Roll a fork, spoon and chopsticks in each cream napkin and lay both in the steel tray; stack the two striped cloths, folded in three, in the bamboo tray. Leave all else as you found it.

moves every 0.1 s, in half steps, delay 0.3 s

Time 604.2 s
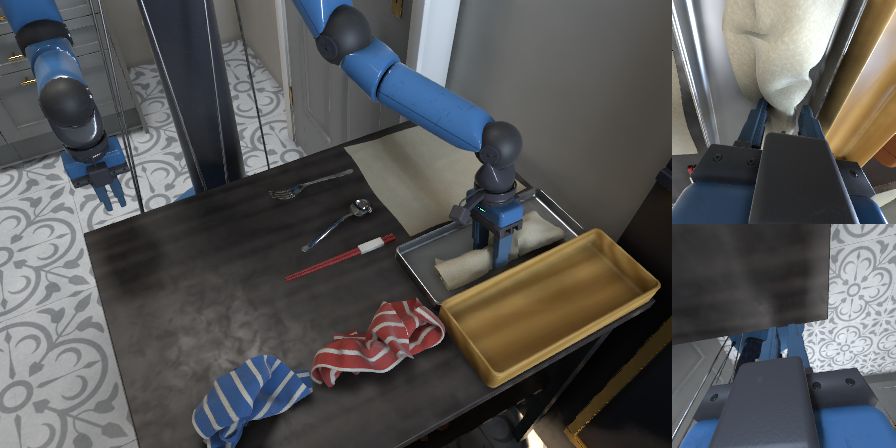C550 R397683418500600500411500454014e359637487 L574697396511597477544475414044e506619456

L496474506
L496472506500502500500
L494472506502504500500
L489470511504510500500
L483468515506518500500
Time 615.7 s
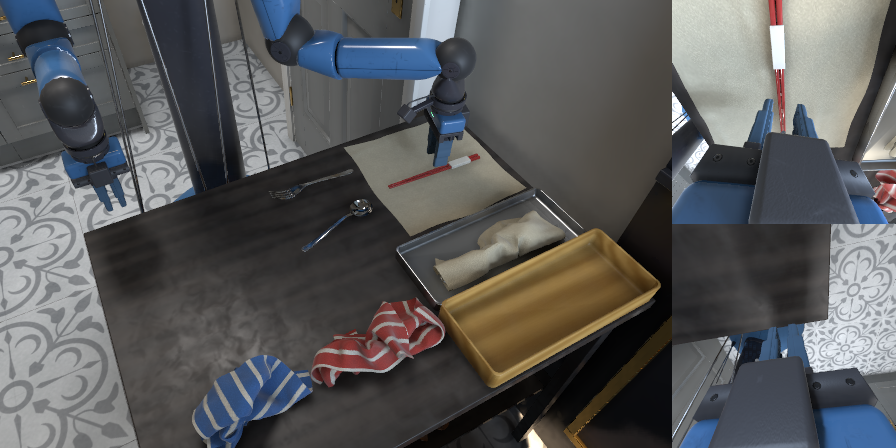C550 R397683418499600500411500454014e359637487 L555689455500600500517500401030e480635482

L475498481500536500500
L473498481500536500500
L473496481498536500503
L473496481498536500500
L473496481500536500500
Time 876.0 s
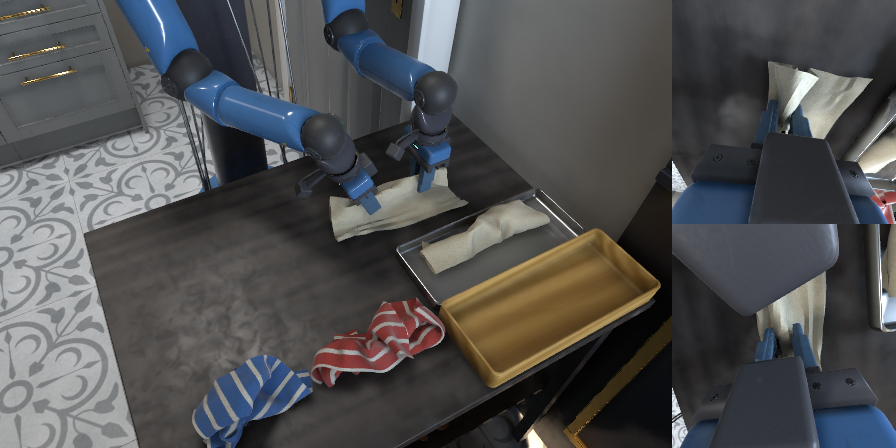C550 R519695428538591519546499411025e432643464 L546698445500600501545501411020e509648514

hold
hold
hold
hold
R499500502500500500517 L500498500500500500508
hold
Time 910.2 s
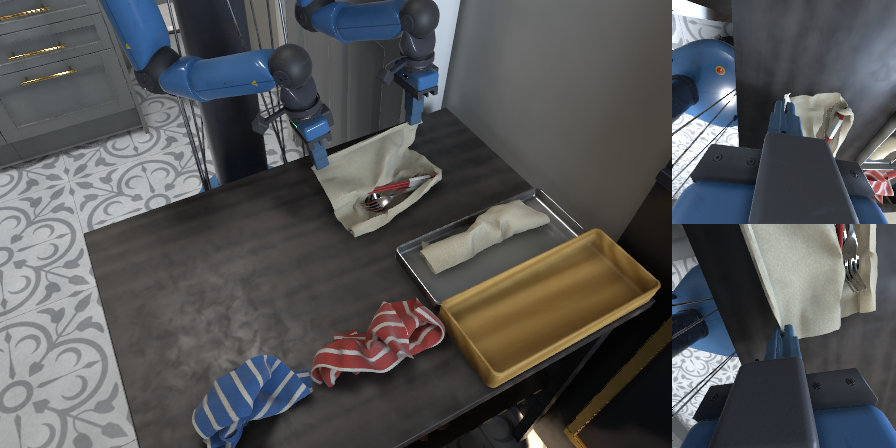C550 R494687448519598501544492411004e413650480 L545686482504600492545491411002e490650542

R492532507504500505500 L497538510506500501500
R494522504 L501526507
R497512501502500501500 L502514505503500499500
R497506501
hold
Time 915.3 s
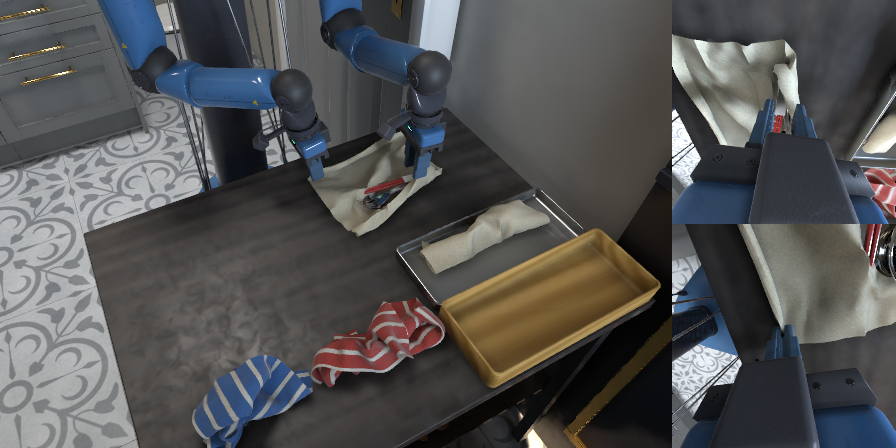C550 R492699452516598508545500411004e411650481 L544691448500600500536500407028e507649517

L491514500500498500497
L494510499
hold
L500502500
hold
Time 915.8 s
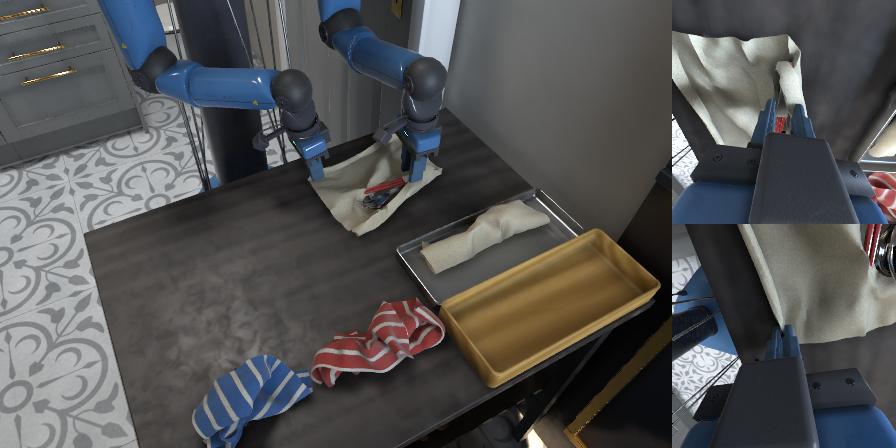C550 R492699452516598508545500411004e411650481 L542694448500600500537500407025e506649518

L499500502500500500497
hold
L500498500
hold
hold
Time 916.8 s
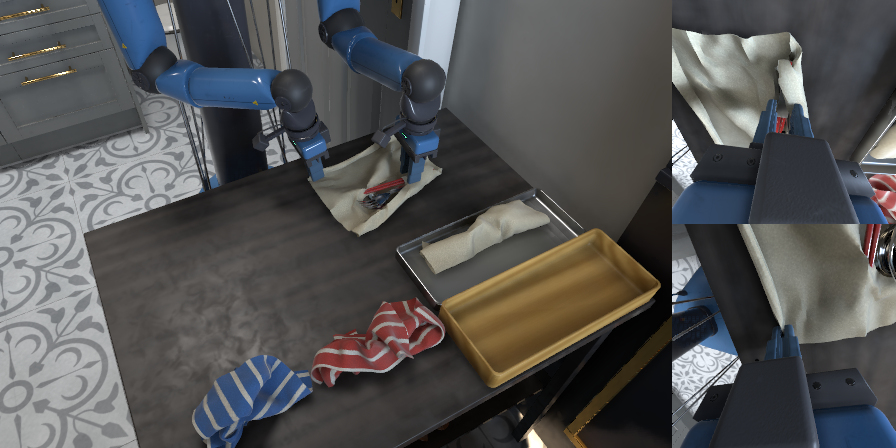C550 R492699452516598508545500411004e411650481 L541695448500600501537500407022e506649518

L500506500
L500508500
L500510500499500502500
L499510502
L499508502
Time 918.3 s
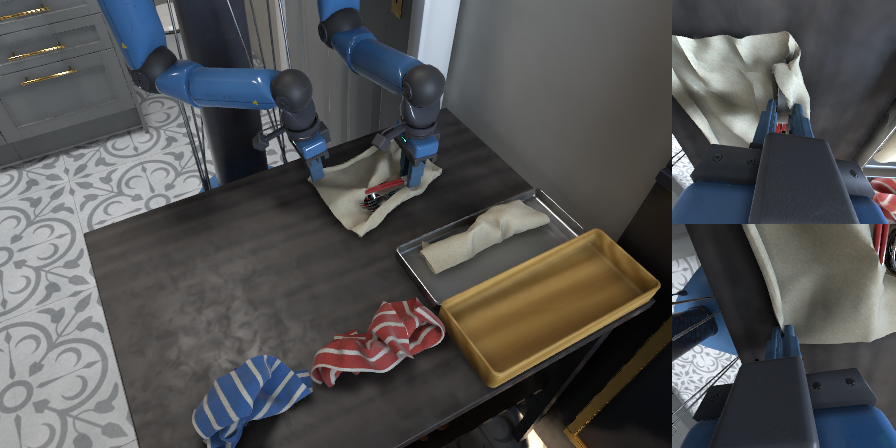C550 R492699452516598508545500411004e411650481 L541698448500600499537499407022e505649519

hold
hold
L499504502502498501494
hold
L499502502500500500494
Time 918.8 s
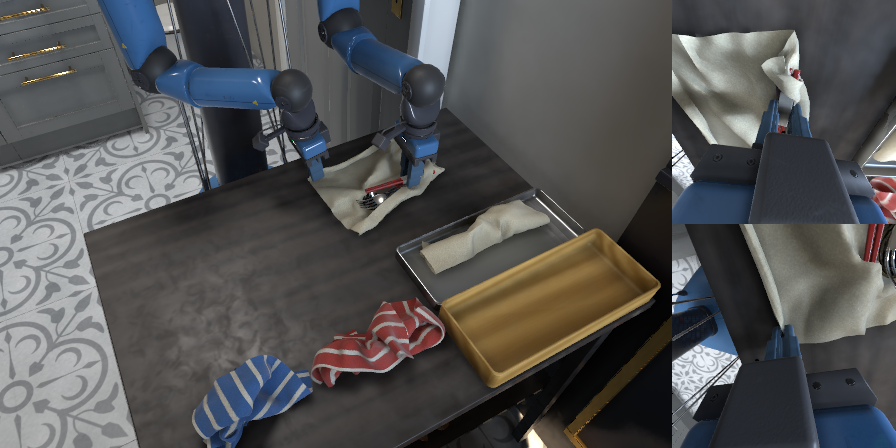C550 R492699452516598508545500411004e411650481 L541698448500600499536499407018e505649519

hold
L498502504503496499504
hold
hold
hold
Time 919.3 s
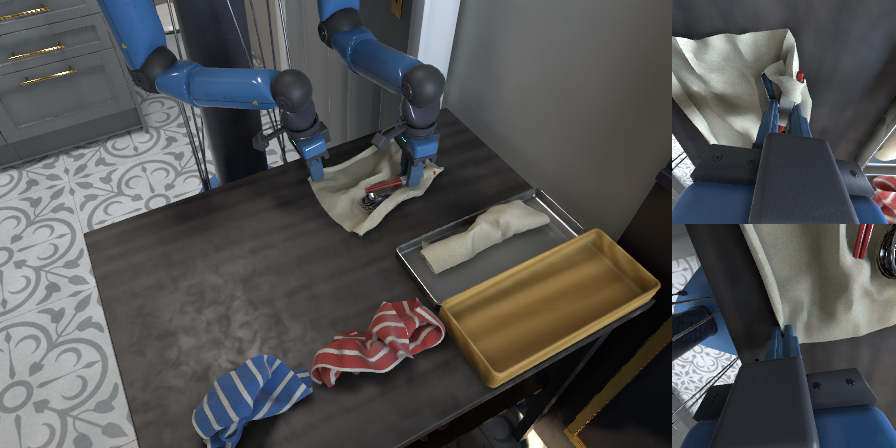C550 R492699452516598508545500411004e411650481 L541698448500600499534499406018e505649519

hold
hold
hold
hold
L498502504500494500504
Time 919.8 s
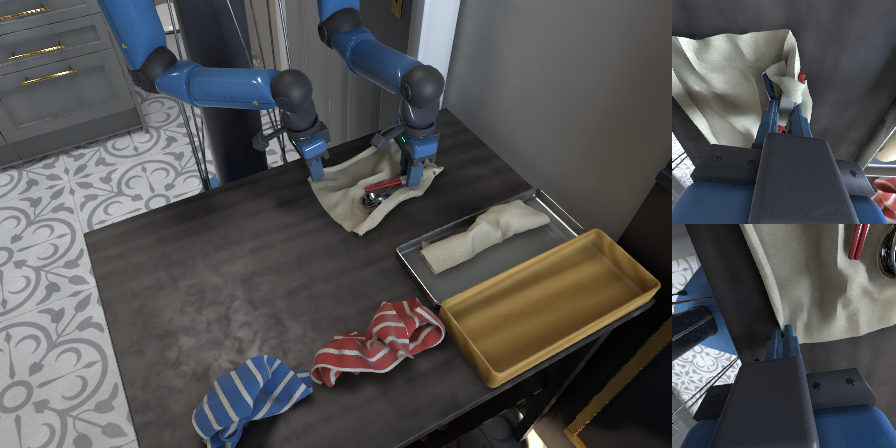C550 R492699452516598508545500411004e411650481 L541698448500600500534500406019e505649519

hold
hold
hold
hold
L500502504502494501504
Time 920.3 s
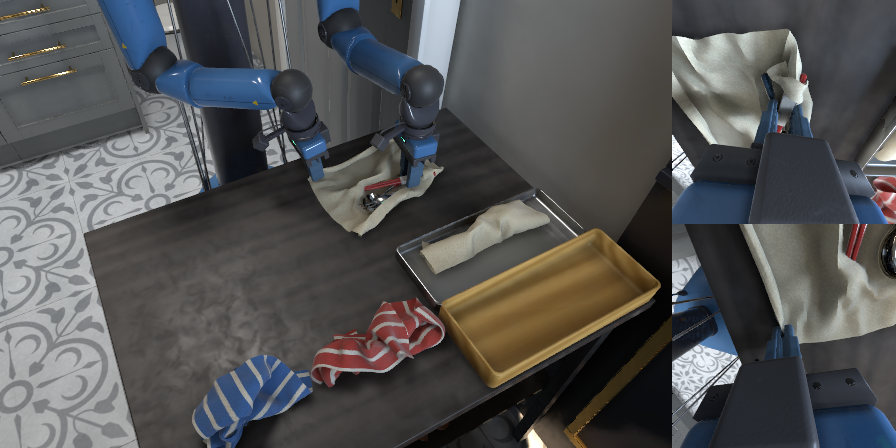C550 R492699452516598508545500411004e411650481 L541698448500600499535499406020e505649519

hold
hold
hold
hold
hold
hold
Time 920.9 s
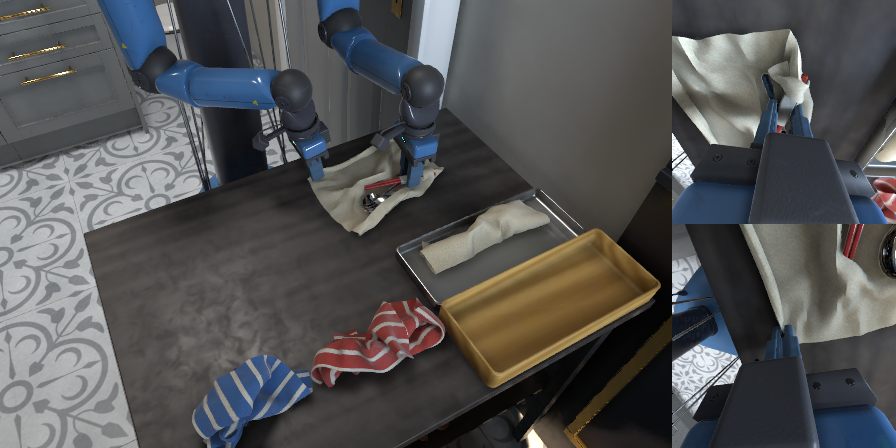C550 R492699452516598508545500411004e411650481 L541698448500600499535499406021e505649519

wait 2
L497498501
L495494502
L495490502
L496490500
L496490500
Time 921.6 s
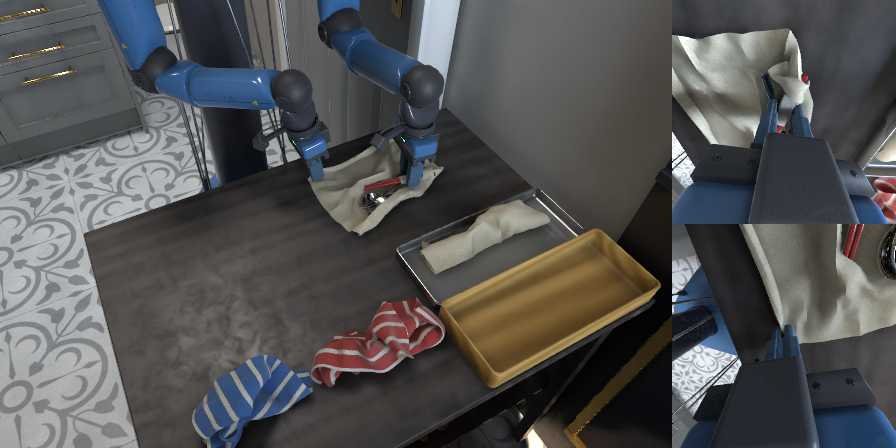C550 R492699452516598508545500411004e411650481 L541697448500600500535500406021e505649519

L496492500
L497494501
hold
L499498502
hold
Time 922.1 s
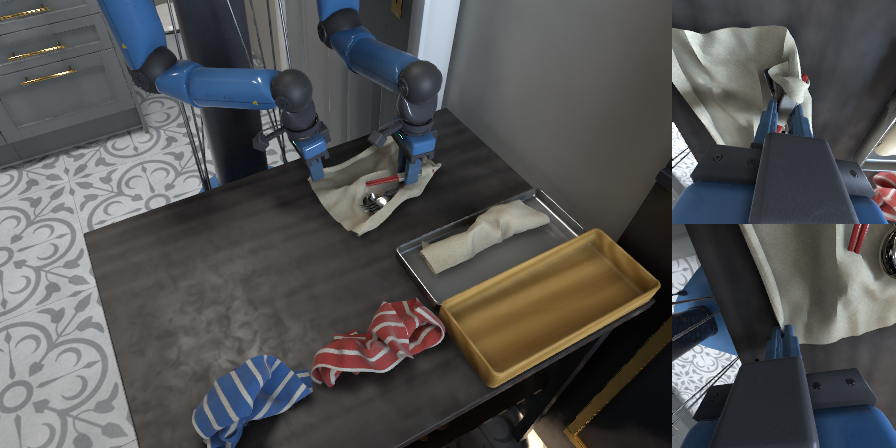C550 R492699452516598508545500411004e411650481 L540695448500600500535500406021e505649519

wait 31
L499498502499494502500
L497494501497490505500
L496490503498486508500
L496488503498484508500
L497488501495482509500
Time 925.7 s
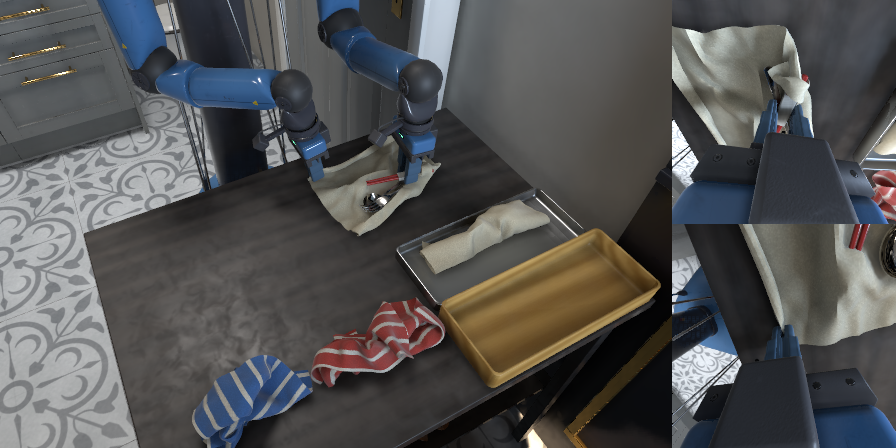C550 R492699452516598508545500411004e411650481 L540695448499600499535500406021e505649519

L497488501495482509500
L496488503497482510500
L496488503498484508500
L496490503498486508500
L496492503499488506500
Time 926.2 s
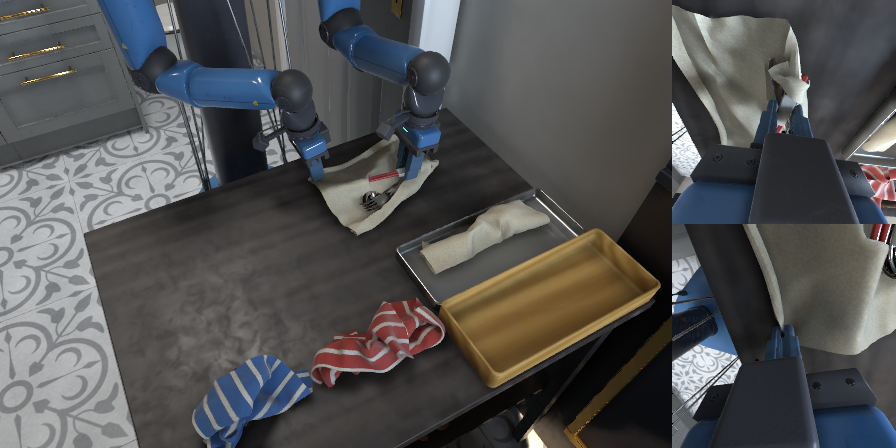C550 R492699452516598508545500411004e411650481 L539692448492600496546500411021e506649519

hold
hold
hold
hold
hold
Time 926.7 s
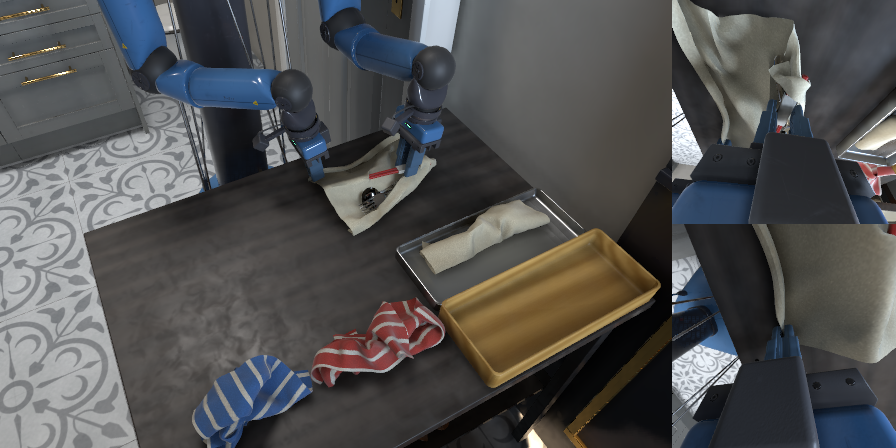C550 R492699452516598508545500411004e411650481 L538690448488599493551501414021e506649519

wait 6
R498490490502498496500
R496480478504498493500
R496476473505500489500
R496478473505500489500 L501498503
R497480471505500491500 L504498502500498500500
R498484468505500491500 L505498503500500500500
R498488468505500491500 L507500504500502500500
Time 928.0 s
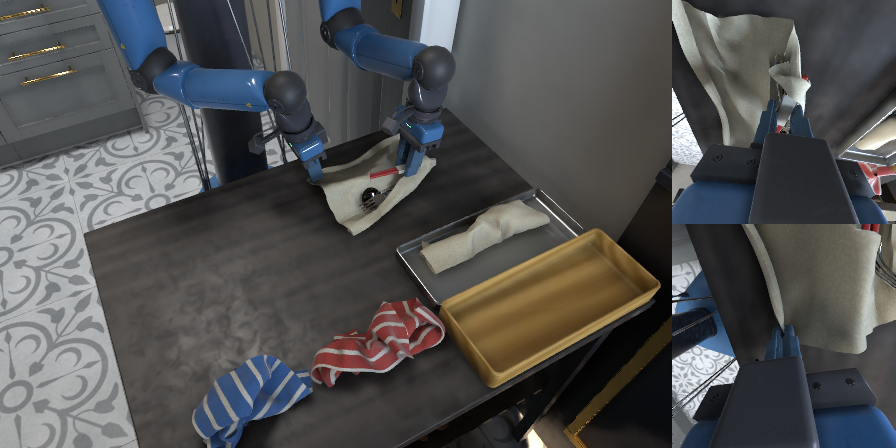C550 R491695448520597511546500411004e410650481 L538690448487599493551501414021e506649519

R498490472505500491500 L509500505500502500500
R498494481 L512498506
R498496490501500498500 L519496507500498500500
L521496508
L522496509
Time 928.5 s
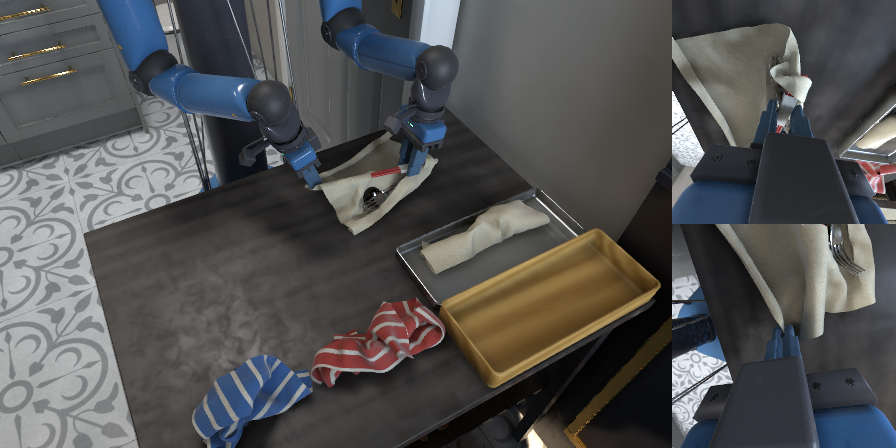C550 R491691440529594515546500411004e411650478 L540690448487599493547500412021e507649519

L522496509
L522496509
L522498509
L522498509
L521496508502494501500
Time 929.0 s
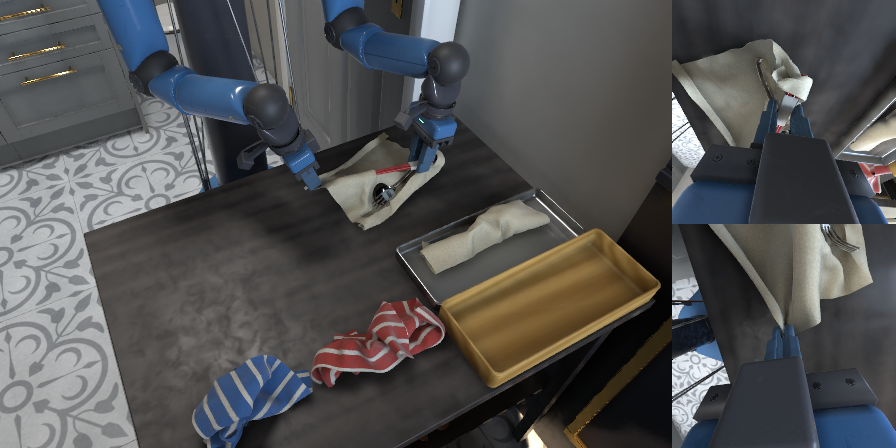C550 R490691439530594516546500411004e411650478 L546689450487599493546500411021e509649518

L517496506
L512498506
L506498505
L503498504
hold
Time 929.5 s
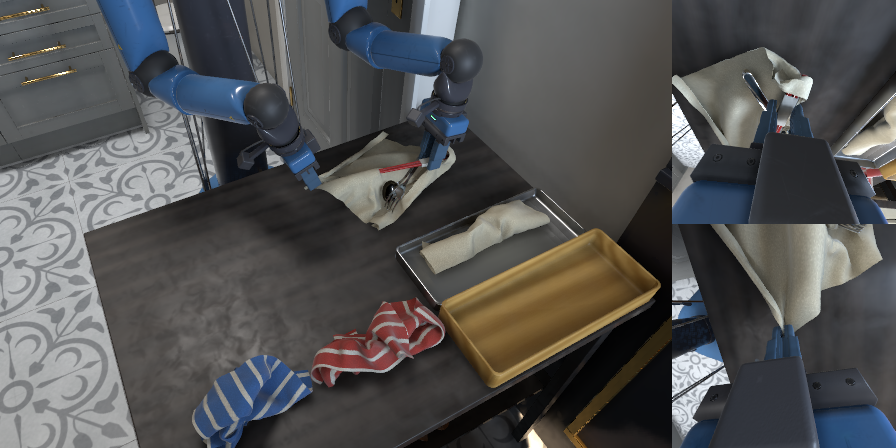C550 R491691439530594516546500411004e411650478 L551689451487599493546500411021e511648517

hold
hold
hold
hold
hold
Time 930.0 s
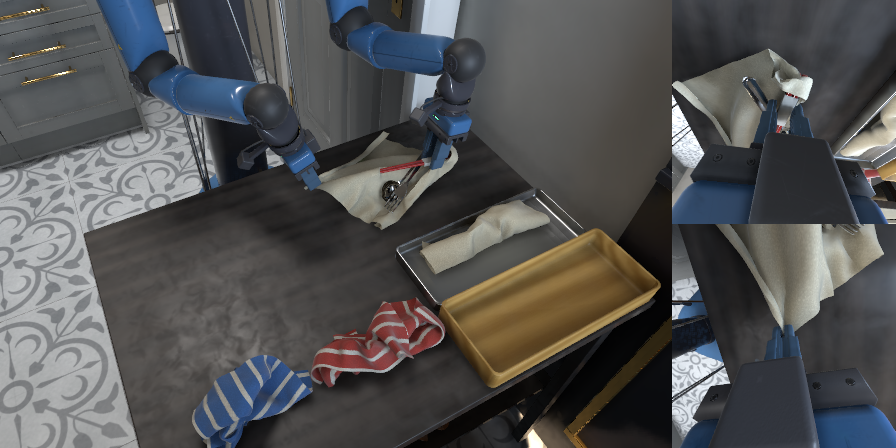C550 R491691439530594516546500411004e411650478 L552689452487599493546500411021e511648517

hold
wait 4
R494500499 L506498505
R487500498 L512496506
R484500496 L514496507
R484500496 L513498509
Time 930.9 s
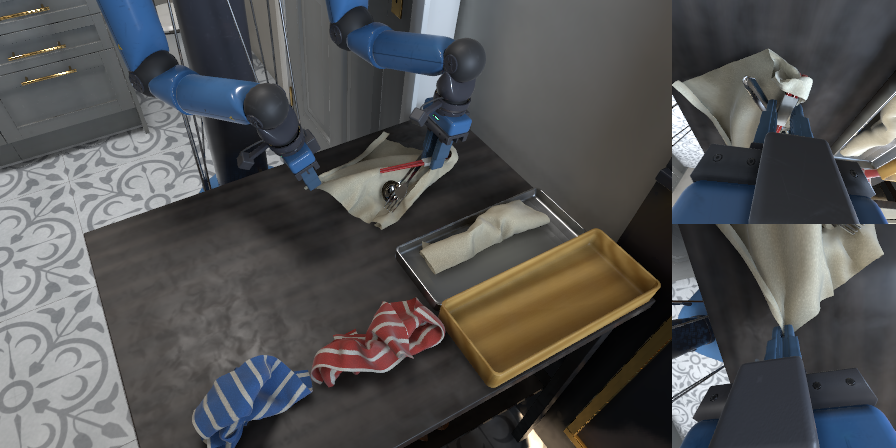C550 R490691438530594516546500411004e411650478 L552689452487599493546500411021e511648517

R484500496 L513498509502496501504
R484500496500500500500 L516496508
R484500496 L516496508
R484500496 L517496506
R482502495 L518496505
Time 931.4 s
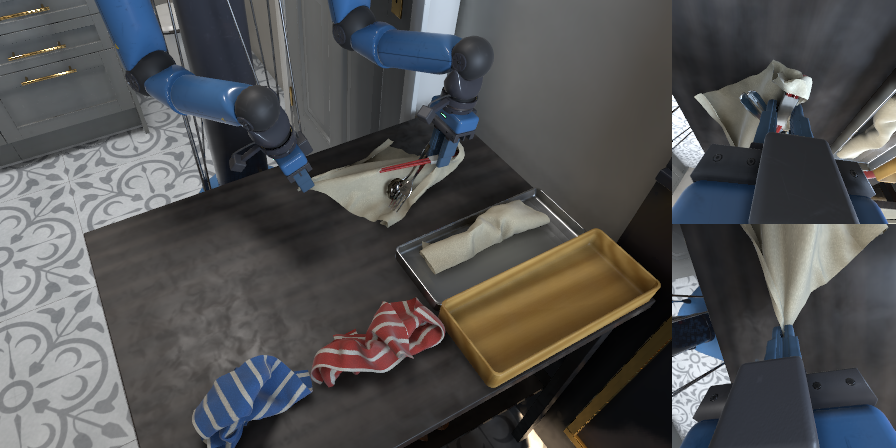C550 R487691437530594516546500411004e409650479 L556689453487599494546500411021e513648516

R482502495500502500500 L519496507
R484502496 L517496506
R484500496499500502500 L515496505
R486500497 L513496505
L512496504
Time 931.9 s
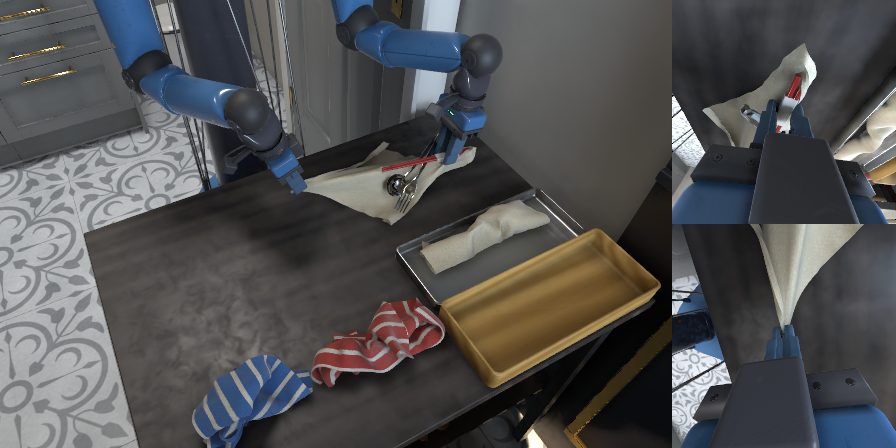C550 R483691436531594516545500411004e407651480 L560688454486599494546501411021e515647516

hold
hold
hold
hold
hold
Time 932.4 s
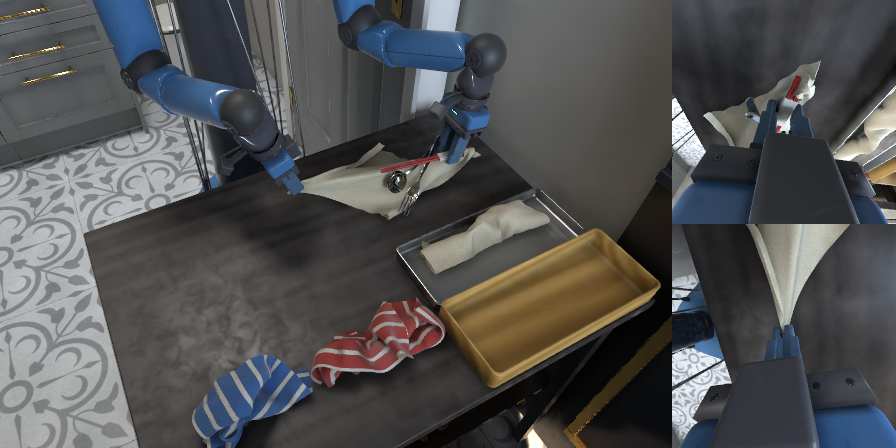C550 R482691436531594516545500411004e406651481 L561688455486599494545501411022e516647515

hold
hold
hold
hold
hold
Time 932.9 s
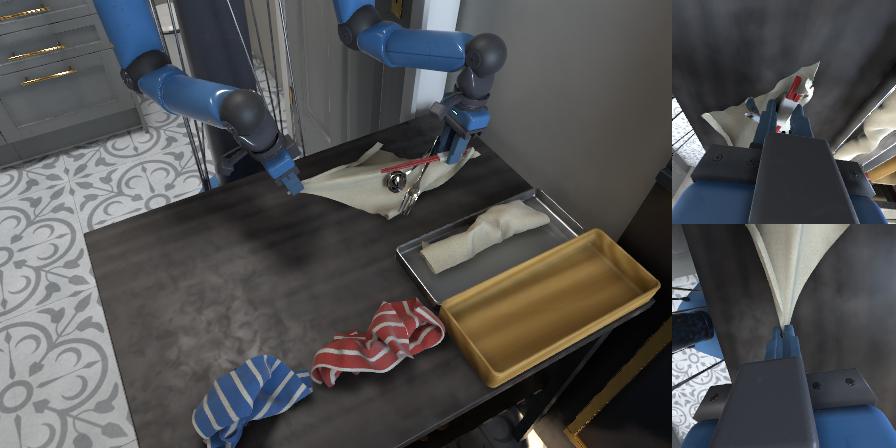C550 R482691436531594516545500411004e406651481 L561688455486599494545501411022e516647515

hold
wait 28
R495500502
R495504506498500504500 L504502500500496496500
R495508513496500507500 L504510497502498492500
R498508517497500510500 L504512497502498492500
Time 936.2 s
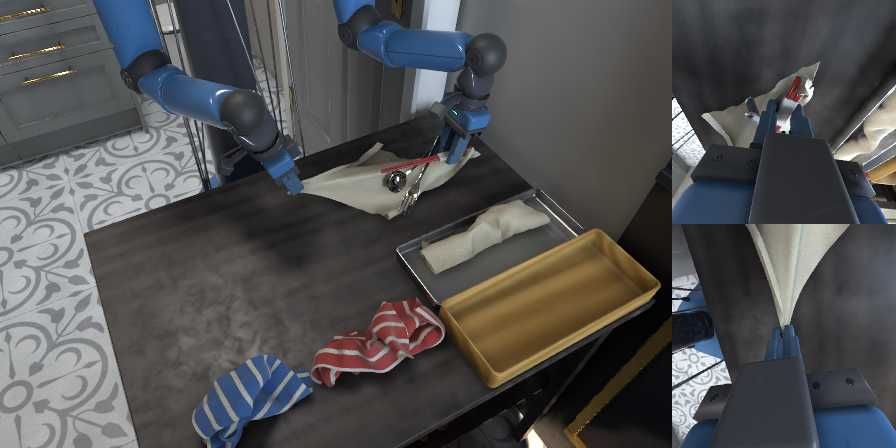C550 R482691436531594516545500411004e406651481 L561688455486599494545501411022e516647515

R498508517497500510500 L504512497502500492500
R498510517496500507500 L502514496504500493500
R498510517496500507500 L500514496504500493500
R499508515498500508500 L501510494502500492504
R499508515498500508500 L503510495502500492500
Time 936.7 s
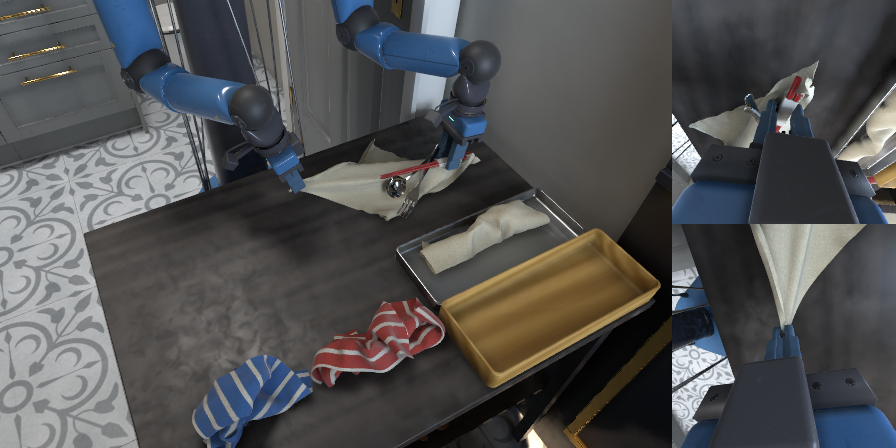C550 R482694439527595513545500411004e406651482 L561691453491599495541499409022e515647515

R499508515497500505500 L503512495504500493500
R499508515497500505500 L502512492503500495500
R499508515497500505500 L503510490501500494500
R499508515499500506500 L505510489502500492504
R500506513 L504510488502500492504
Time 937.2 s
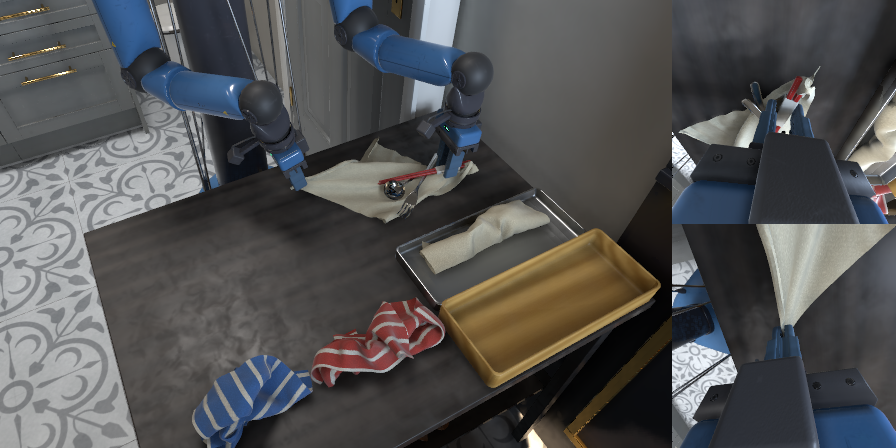C550 R483696443522597511545500411004e406651483 L561695451495600498535500407023e514647514

R499506511498500504500 L503508490501504494504
R498504508498500504500 L504506493
R497502505 L505502494500500496500
R498502504 L505500496500498496504
hold
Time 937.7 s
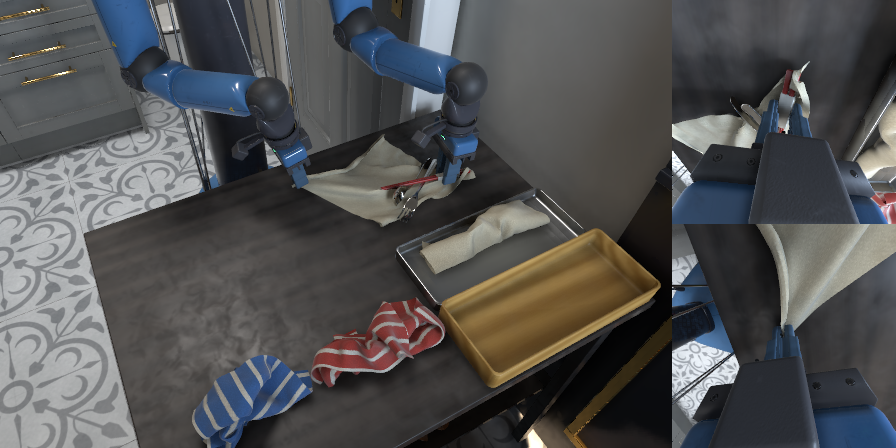C550 R483698447519598509545500411004e405651483 L560698449499600500532500405019e513647513

hold
hold
hold
hold
hold
hold
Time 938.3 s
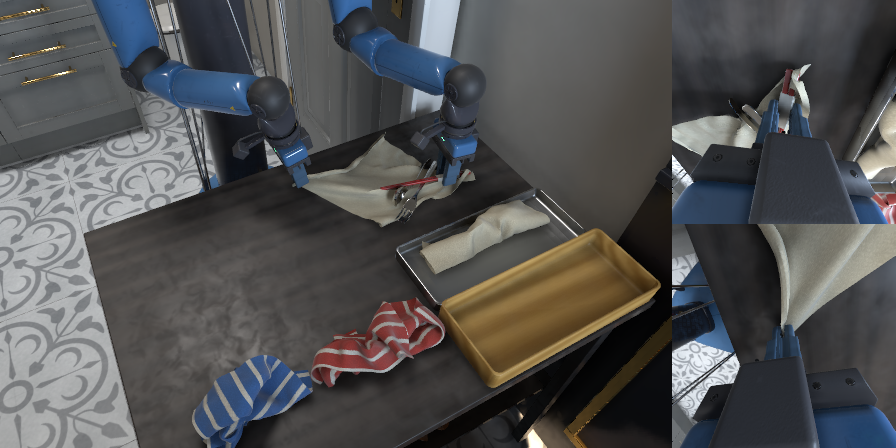C550 R483698447519598509545500411004e405651483 L561698449501600500531500405018e513647513

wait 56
L500500500500500500500
hold
hold
hold
hold
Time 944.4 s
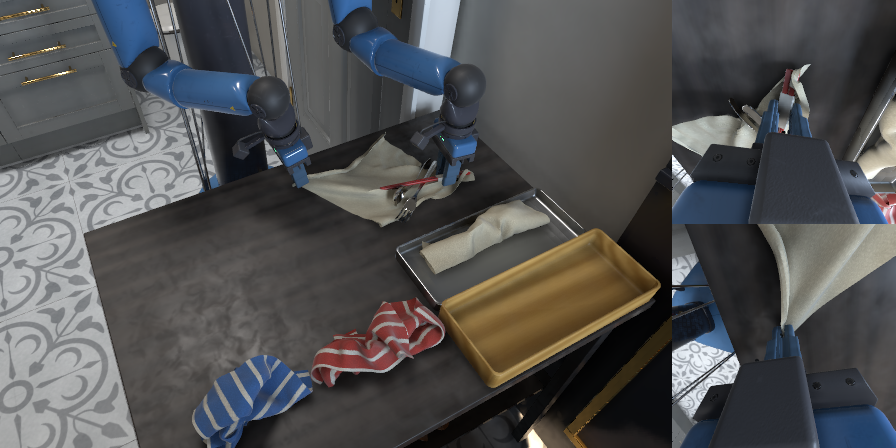C550 R483698447519598509545500411004e405651483 L561698449501600500531500405018e513647513

L503500499501498498510
L503500499501498498509
hold
hold
hold
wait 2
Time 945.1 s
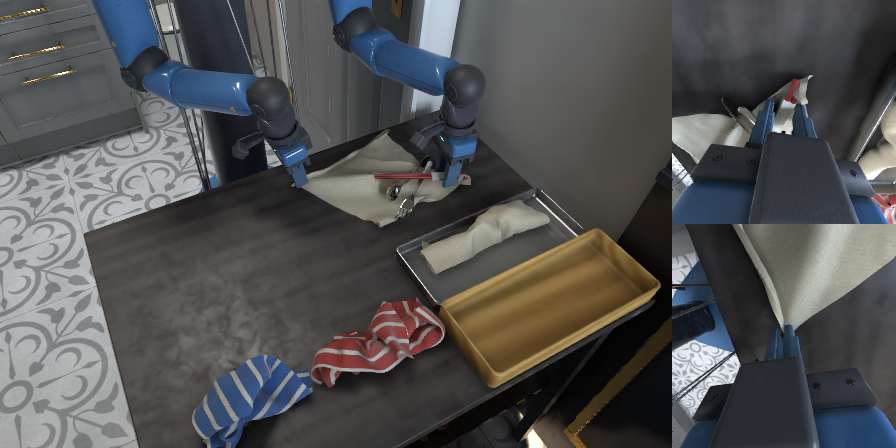C550 R483698447518598509545500411004e405651483 L560698449501600501531500405028e513647513

hold
hold
L500498500
hold
hold
hold
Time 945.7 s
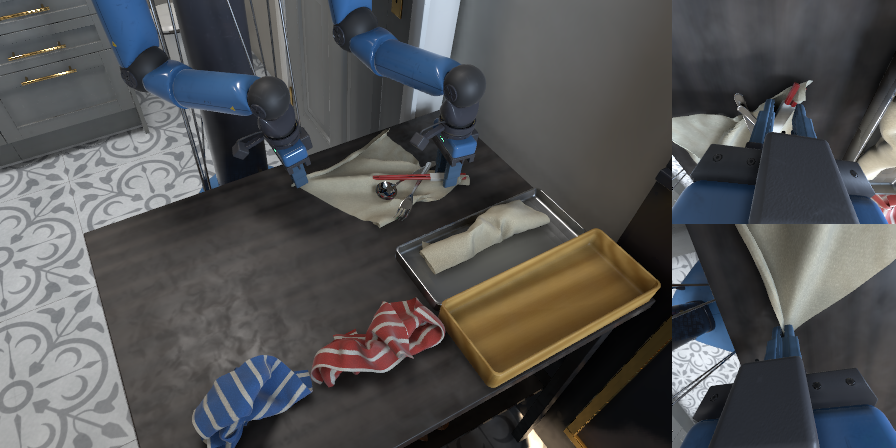C550 R483698447518598509545500411004e405651483 L561698449501600501531500405027e513647513

hold
L501496498
L503488499498498499500
L503486499
L501492498
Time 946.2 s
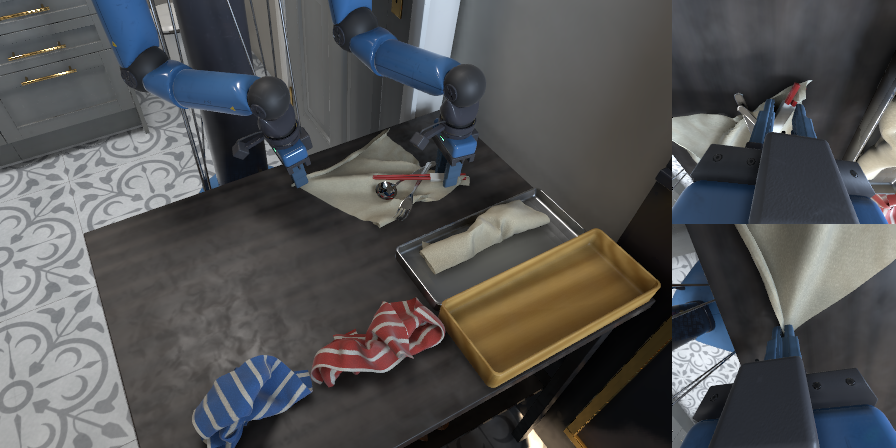C550 R483698447518598509545500411004e405651483 L561698449501600501531500405027e513647513

hold
hold
hold
L506490501500502500500
L514484503500504500500
L523486503500510500500
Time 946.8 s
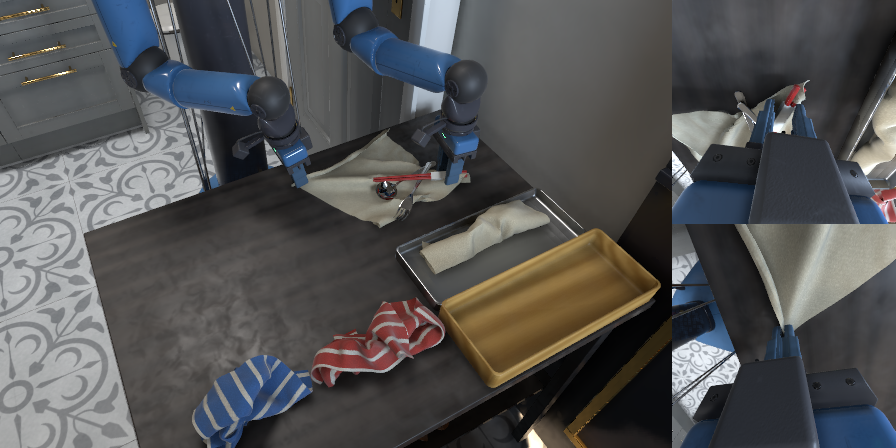C550 R483698447518598509545500411004e405651483 L561696448501600500532499405027e514647512

L532492503502516501500
L538496506501520503500
L540498505499522502500
L538500506500522500500
L534500504500520500500
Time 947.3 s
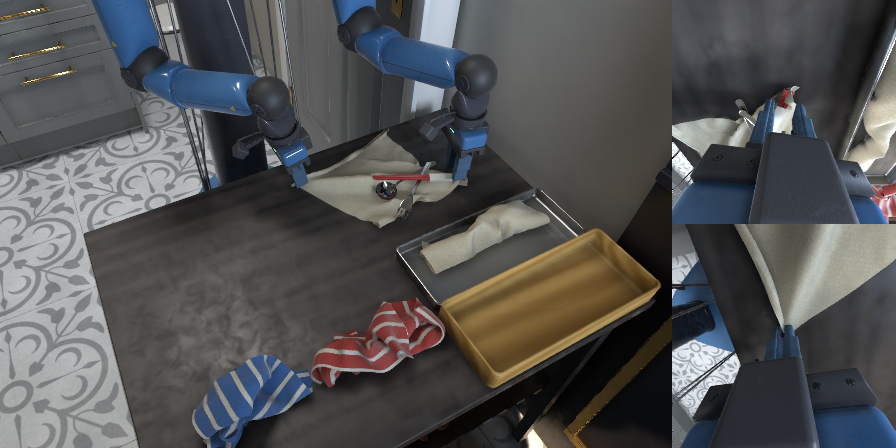C550 R483698447518598509545500411004e405651483 L566693449501600500525500403027e516646511

L522500505500514500500
L511498501500506500500
L504498500
hold
hold
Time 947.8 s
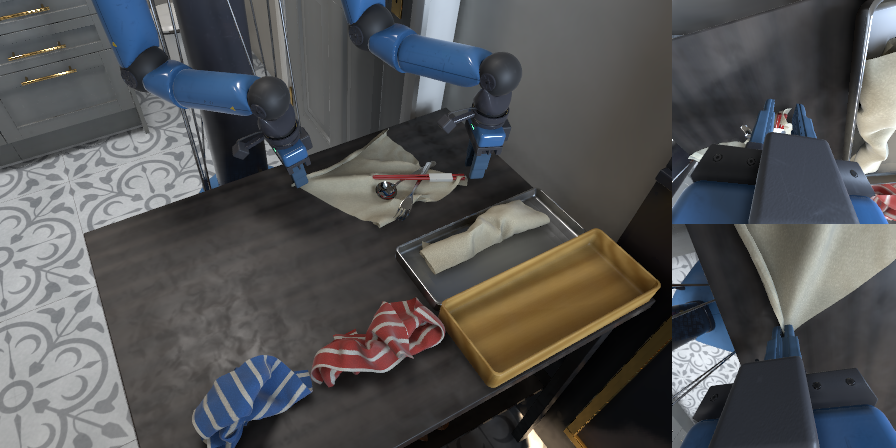C550 R483698447518598509545500411004e405651483 L575693450500600500507500400027e522644508

hold
hold
hold
L497502501
hold
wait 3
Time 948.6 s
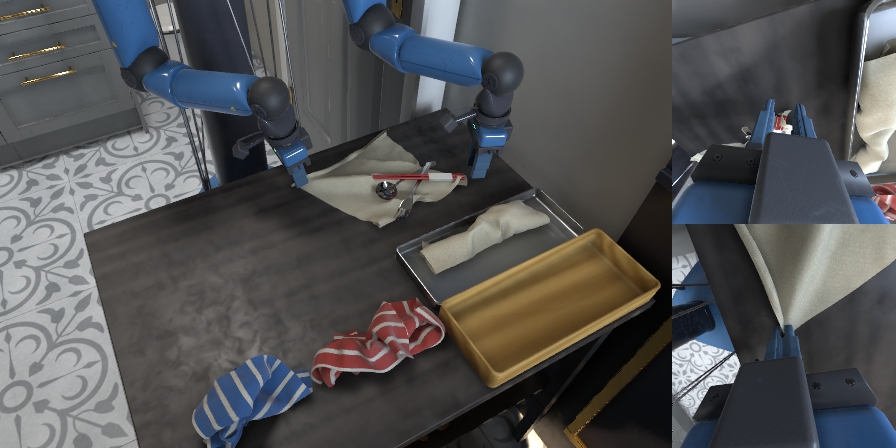C550 R483698447518598509545500411004e405651483 L576693450500600500506500400027e522644508

hold
hold
R501504503500500500511
R503510504
hold
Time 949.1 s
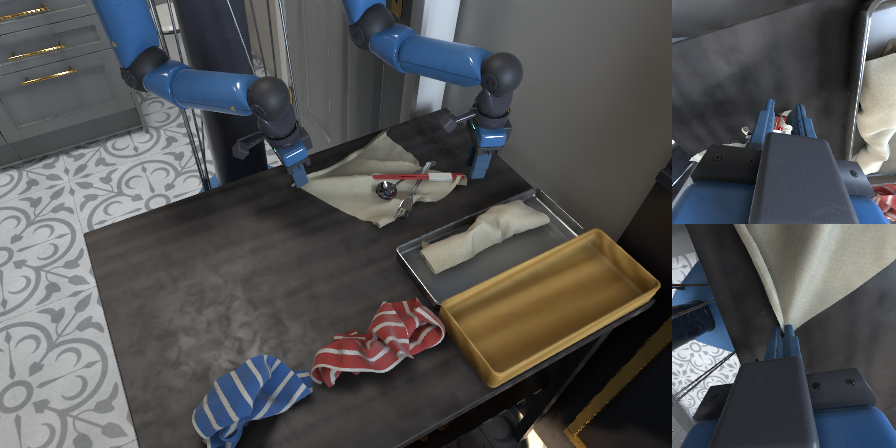C550 R483698447518598509545500411004e405651483 L576693450500600500506500400027e522644508

hold
hold
R497500501
R490500506
R484494510
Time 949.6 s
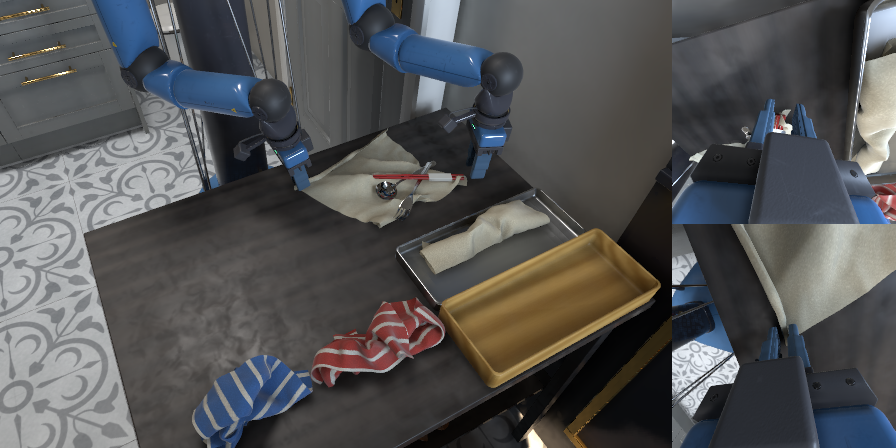C550 R483699448518598509545500411015e405651483 L576693450500600500506500400027e522644508

R491472504
R508452497501500498500
R538458495502506496500
R567478496504514493504
R580488498505518491500
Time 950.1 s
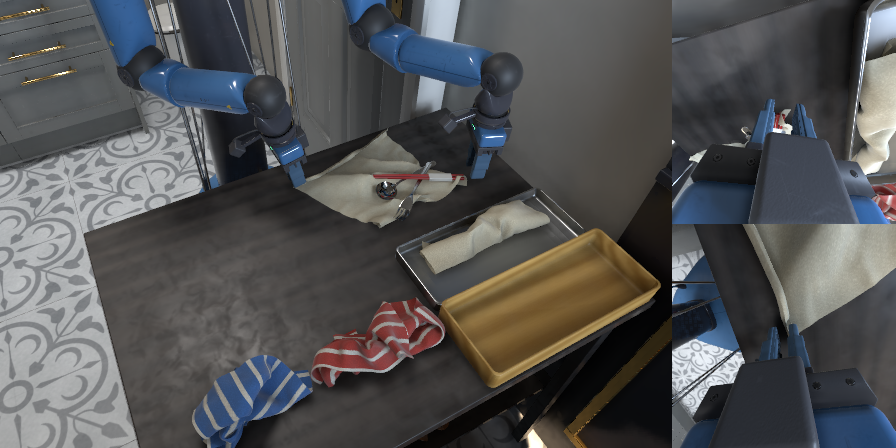C550 R481698449518598509545500411015e403651485 L576693450500600500506500400027e522644508

R580488498505518491506
R581488496502518492500
R579488495502520492500
R577496499502518492500
R574506500502518492500
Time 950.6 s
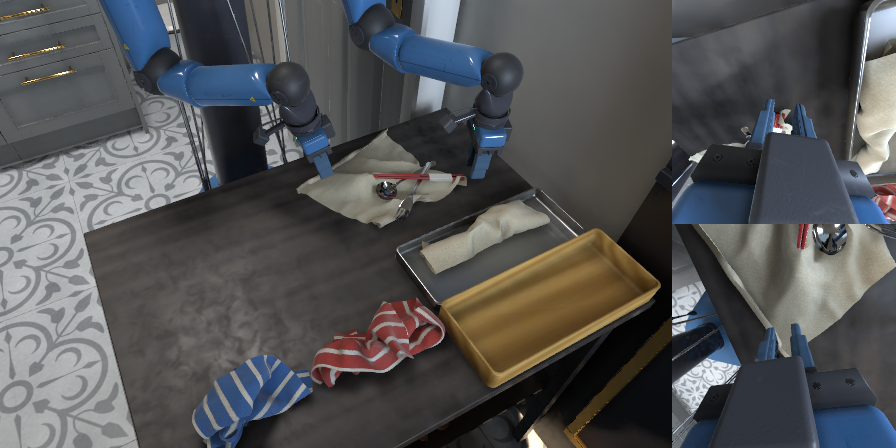C550 R498690448525596509534500406021e414650479 L576693450500600500506500400027e522644508

R573510501502518492500
R574510500501518494500
R574510500499518493500
R568510499499518493500
R540506500
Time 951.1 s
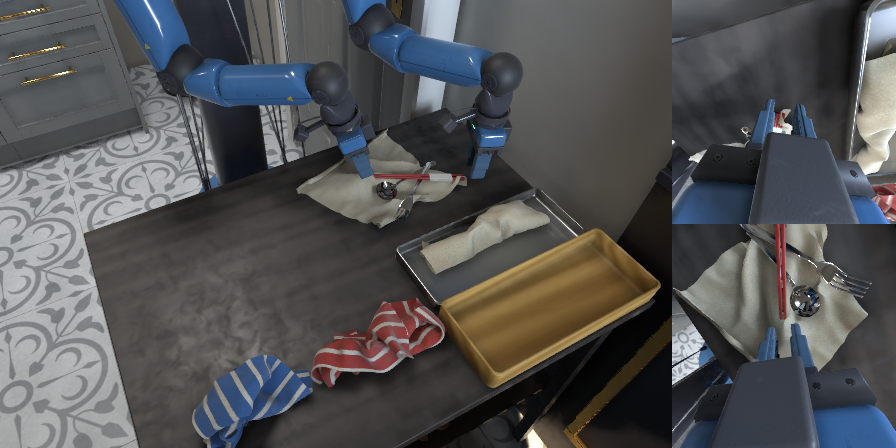C550 R519690447533594506517500401021e427646475 L576693450500600500506500400027e522644508

R513500502 L500498500
hold
hold
hold
hold
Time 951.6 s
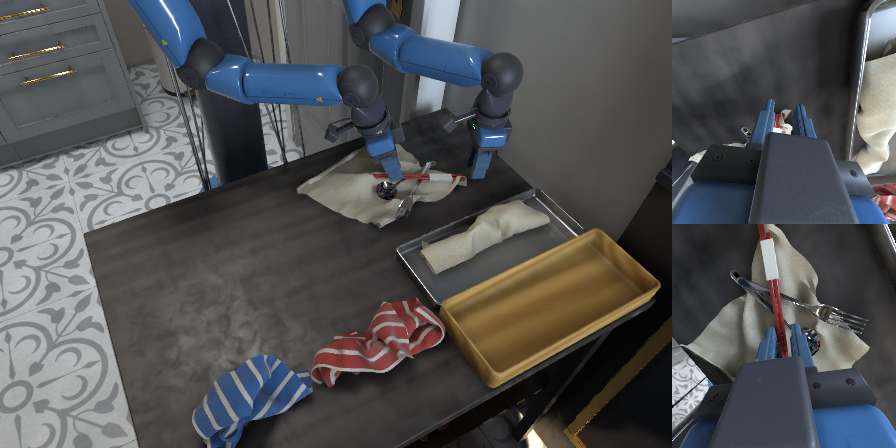C550 R533692447537593502506500400021e437643473 L576693450500600500506500400027e522644508

R502502501
R504506502
R504508502
R504508502501502498500
R505508503
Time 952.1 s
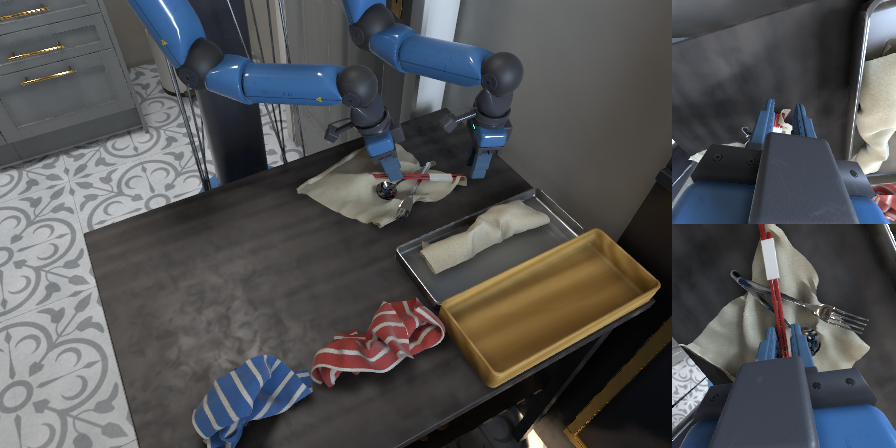C550 R533693447537593502506500400021e436643473 L576693450500600500506500400027e522644508

R505510503
R504510502
R502510501
R502510501
R500498500
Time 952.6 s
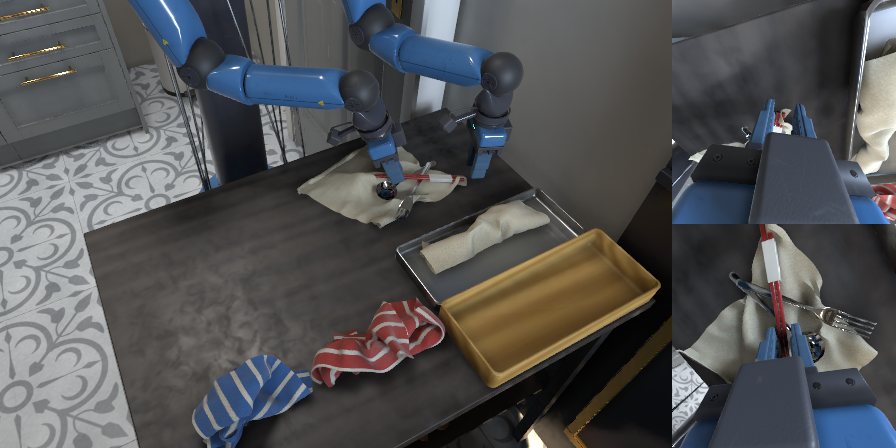C550 R535695448538593502505500400021e437643473 L576693450500600500506500400027e522644508

hold
hold
hold
hold
hold
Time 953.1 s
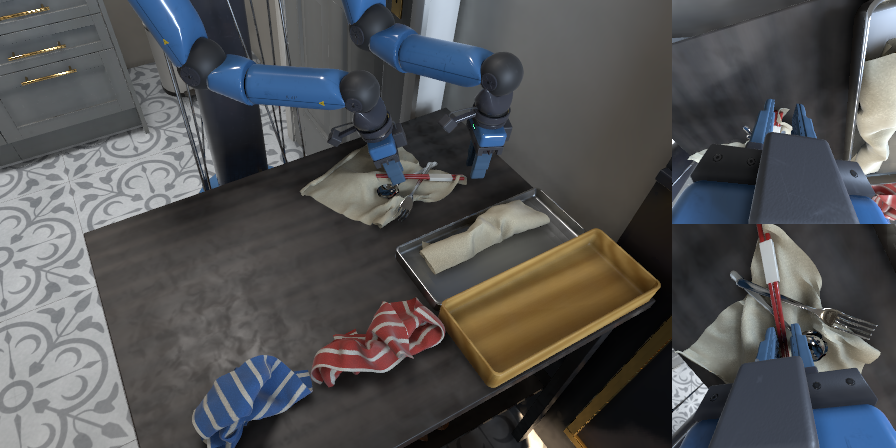C550 R535696448538593502505500400021e437643473 L576693450500600500506500400027e522644508

R500500500500500500493
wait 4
R499498502500500500495
hold
R500500500500500500496
hold
